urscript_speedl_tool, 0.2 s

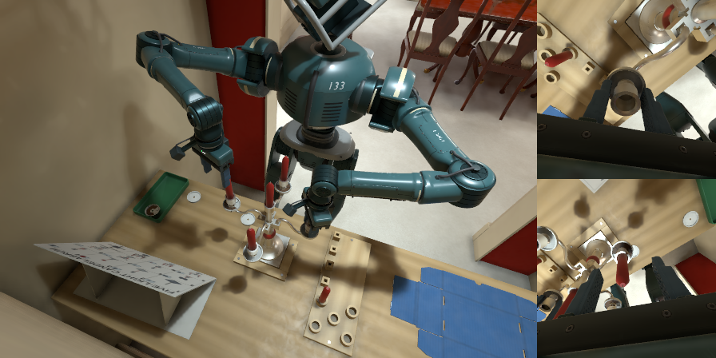R -135 601 516, 0 100 0, -74 0 68, 66. L 131 727 432, -4 100 1, -19 -1 98, 39. Base. Camera 961, 1 77 64, 100 -1 0

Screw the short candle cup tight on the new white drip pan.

speedl(in_tool([0.000, 0.000, 0.000, 0.00, 0.00, 0.00]), a=5) # right
rq_move(101) # right
speedl(in_tool([0.000, 0.000, 0.000, -0.01, -0.01, -0.41]), a=5) # left
rq_move(161) # left
set_base([0.000, 0.000, 0.00])
